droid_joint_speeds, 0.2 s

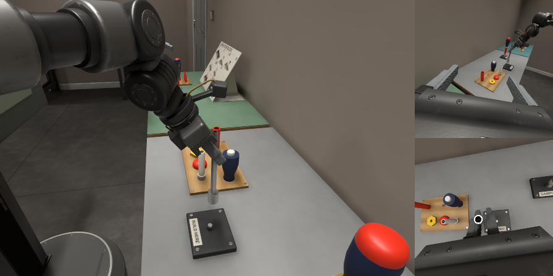R joints 109 38 -103 104 -66 -15 -36, 646 -238 1004, 56 10 -82, 18 -98 0, 12. L joints 13 71 10 121 -40 18 -108, 509 341 1115, 61 -78 -16, -79 -59 -17, 110. Torso joints 676. Camera 564 -638 1286, 13 85 -50, 99 -14 1

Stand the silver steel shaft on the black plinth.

[-0.03, 0.31, -0.02, 0.15, 0.05, -0.03, -0.17, 1.00, 0.00, 0.00, 0.00, -0.02, 0.00, 0.01, -0.01, 0.00, 0.000]
